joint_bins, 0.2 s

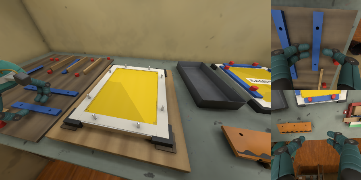R joints 87 108 -82 120 -76 79 -61, 334 -428 203, 0 0 -100, 1 -100 0, 60, tips 0 -39 145, 12 38 146, -12 38 146. L joints 46 91 -67 128 72 -63 53, 301 360 18, 3 0 -100, -100 0 -3, 31, tips 0 25 130, 12 -23 131, -12 -23 131. Torso joints 483. Base. Head 12 41. Camera 191 17 247, 74 15 -66, 20 -98 0

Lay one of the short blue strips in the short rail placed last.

128 128 128 128 128 128 128 121 128 128 128 128 128 128 128 128 128 126 125 127 125 124 130 128 51 128 125 128 128 132 128 128 131 128 128 128 128 128 128 128
